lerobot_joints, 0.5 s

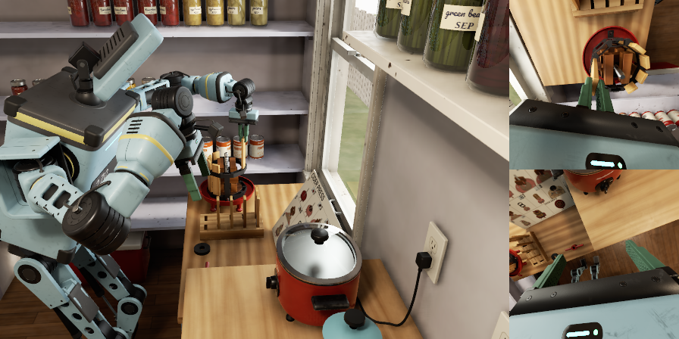R joints 116 47 -58 115 -86 115 -113, 443 -234 490, 26 0 -97, 0 -100 0, 110. L joints 110 72 -85 93 -90 94 -78, 476 477 304, -1 -1 -100, -99 15 1, 9. Torso joints 453. Base. Camera 638 -1146 1004, -6 89 -46, 100 8 1
{"right_j1.pos": 116.2, "right_j2.pos": 46.9, "right_j3.pos": -58.3, "right_j4.pos": 114.7, "right_j5.pos": -85.7, "right_j6.pos": 115.0, "right_j7.pos": -113.2, "right_grip.pos": 100, "left_j1.pos": 109.8, "left_j2.pos": 71.8, "left_j3.pos": -84.9, "left_j4.pos": 92.6, "left_j5.pos": -89.6, "left_j6.pos": 94.3, "left_j7.pos": -77.7, "left_grip.pos": 8, "t1.pos": 453.0, "forward.pos": 0.0, "left.pos": 0.0, "turn_left.pos": 0.0}

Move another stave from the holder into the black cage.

{"right_j1.pos": 116.2, "right_j2.pos": 47.0, "right_j3.pos": -58.3, "right_j4.pos": 114.7, "right_j5.pos": -85.7, "right_j6.pos": 115.0, "right_j7.pos": -113.2, "right_grip.pos": 100, "left_j1.pos": 101.2, "left_j2.pos": 71.2, "left_j3.pos": -87.3, "left_j4.pos": 92.4, "left_j5.pos": -93.2, "left_j6.pos": 84.3, "left_j7.pos": -77.2, "left_grip.pos": 0, "t1.pos": 452.9, "forward.pos": 0.0, "left.pos": 0.1, "turn_left.pos": 0.0}
